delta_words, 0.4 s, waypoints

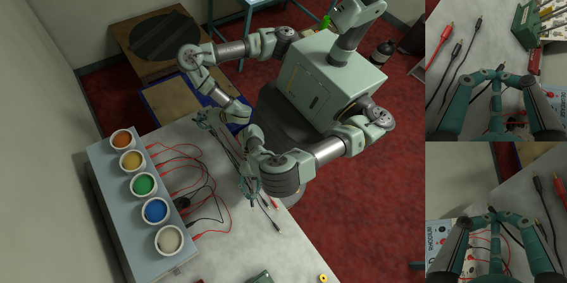R -41 897 601, -70 65 29, 57 76 -32, 3, tips 0 -8 145, 9 3 146, -9 4 145. L 171 892 247, 5 63 -77, 6 -77 -63, 2, tips 0 8 145, 9 -3 146, -9 -4 146. Base. Camera 1788, 2 88 48, 100 -2 0

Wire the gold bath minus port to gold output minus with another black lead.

R left 56 up 34 near 18 tipnear 3 ccw 33 tipleft 4 close 3t500502499i496499498m504499498 L left 111 up 53 away 92 tipnear 2 cw 31 tipleft 1 close 2t500499499i495501498m505501498 B500500500
